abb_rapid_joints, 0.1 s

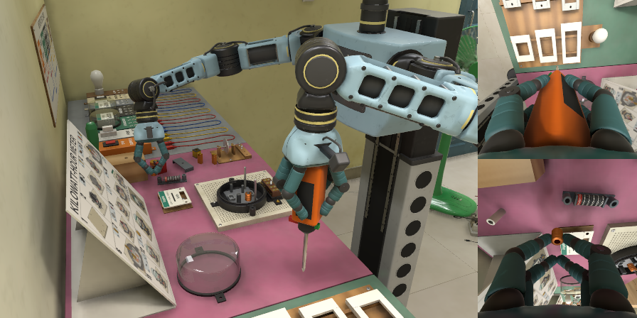R joints 79 31 -85 59 -81 74 29, 606 -160 78, 3 34 -94, -100 8 -1, 12, tips 19 -14 131, 19 14 131, -19 6 128, -19 -8 128. L joints 99 77 -80 103 -84 107 22, 432 393 258, 0 0 -100, 100 -9 0, 19, tips 19 17 130, 19 -18 130, -19 -17 130, -19 17 130. Torso joints 679. Base. Camera 718 868 612, -30 -84 -45, -94 34 -1
T_ROB_R: MoveAbsJ [78.8,30.7,-85.1,58.7,-80.8,73.6,28.9], vmax, fine, tool0;
T_ROB_R: g_MoveTo 11.8;
T_ROB_R: Set_thumb [18.6,-14.1,130.8];
T_ROB_R: Set_index [18.6,13.9,131.1];
T_ROB_R: Set_middle [-18.6,5.8,128.3];
T_ROB_R: Set_ring [-18.6,-7.6,128.2];
T_ROB_L: MoveAbsJ [98.8,77.2,-80.2,102.8,-84.1,107.2,21.8], vmax, fine, tool0;
T_ROB_L: g_MoveTo 19.2;
T_ROB_L: Set_thumb [19.1,17.4,130.3];
T_ROB_L: Set_index [18.6,-18.0,130.2];
T_ROB_L: Set_middle [-18.6,-16.8,130.4];
T_ROB_L: Set_ring [-18.6,16.8,130.4];
Set_torso [679.3];
Set_base [0.0,0.0,0.0];

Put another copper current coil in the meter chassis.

T_ROB_R: MoveAbsJ [80.0,29.1,-84.7,58.9,-77.8,82.1,7.9], vmax, fine, tool0;
T_ROB_R: g_MoveTo 0.0;
T_ROB_R: Set_thumb [18.6,-6.5,127.6];
T_ROB_R: Set_index [18.6,2.2,126.8];
T_ROB_R: Set_middle [-18.6,2.7,126.9];
T_ROB_R: Set_ring [-18.6,-4.4,126.9];
T_ROB_L: MoveAbsJ [98.9,77.2,-80.1,102.9,-84.0,107.3,21.8], vmax, fine, tool0;
T_ROB_L: g_MoveTo 4.6;
T_ROB_L: Set_thumb [17.5,-9.9,115.9];
T_ROB_L: Set_index [21.6,25.0,97.2];
T_ROB_L: Set_middle [-15.6,25.2,100.4];
T_ROB_L: Set_ring [-15.6,-26.2,97.4];
Set_base [0.1,0.1,0.0];
